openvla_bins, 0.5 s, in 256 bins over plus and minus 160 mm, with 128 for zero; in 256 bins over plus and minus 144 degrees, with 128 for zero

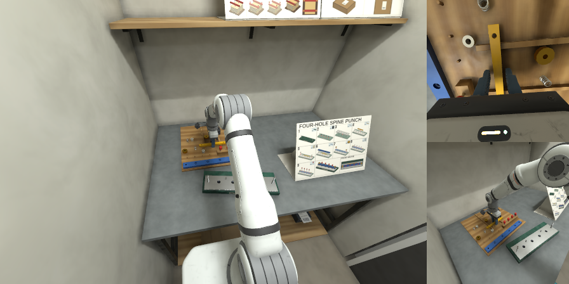R -5 10 971, 0 74 67, -17 -66 73, 30. Base. Camera 692, 0 -74 -67

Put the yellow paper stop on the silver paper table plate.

128 128 128 128 128 128 18 128 128 128
